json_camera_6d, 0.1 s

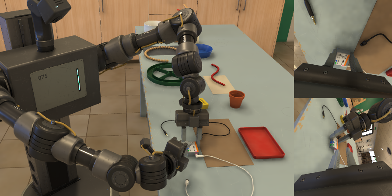R 123 160 979, 52 -17 84, 28 -89 -35, 20. L 157 162 1092, 1 97 25, 100 -2 3, 39. Camera 696, 0 -87 -49
{"right": {"position": [0.123, 0.160, 0.979], "rotation": [-0.808, -0.414, 0.418, 0.276, -0.894, -0.352], "gripper": 0.020}, "left": {"position": [0.157, 0.162, 1.092], "rotation": [-0.038, -0.250, 0.967, 0.999, -0.017, 0.034], "gripper": 0.039}}

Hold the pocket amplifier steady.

{"right": {"position": [0.124, 0.160, 0.979], "rotation": [-0.808, -0.415, 0.418, 0.277, -0.894, -0.352], "gripper": 0.020}, "left": {"position": [0.157, 0.158, 1.089], "rotation": [-0.023, -0.242, 0.970, 1.000, 0.000, 0.024], "gripper": 0.000}}
